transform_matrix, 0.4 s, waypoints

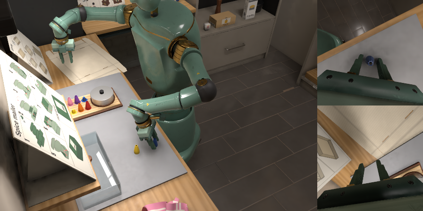R 521 -262 142, 0 0 -100, -87 50 0, 36. L 402 422 27, -23 25 -94, 74 67 0, 40. Base. Camera 905 1192 1084, -42 -61 -67, -82 57 0
right matrix: -0.498 -0.867 -0.004 0.521 -0.867 0.499 -0.003 -0.262 0.005 0.002 -1.000 0.142; gripper: 0.036
left matrix: -0.626 0.744 -0.235 0.402 0.699 0.668 0.255 0.422 0.346 -0.005 -0.938 0.027; gripper: 0.040
base: 0.000 0.000 0.000

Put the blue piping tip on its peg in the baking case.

right matrix: -0.503 -0.864 -0.004 0.521 -0.864 0.503 -0.004 -0.261 0.005 0.001 -1.000 0.142
left matrix: -0.626 0.744 -0.234 0.403 0.699 0.668 0.254 0.422 0.346 -0.005 -0.938 0.028; gripper: 0.022
base: 0.000 -0.001 0.001
